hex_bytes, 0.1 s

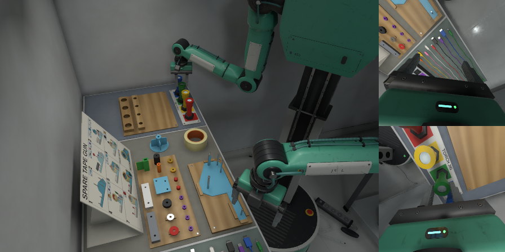R -34 812 1276, 1 100 -1, -100 1 0, 41. L 185 676 422, 0 100 0, 82 0 -57, 110. Base. Camera 929, 1 66 75, 100 -1 0

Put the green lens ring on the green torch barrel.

8037F97FE7F87FC6EF86F800800800800800800000800800800
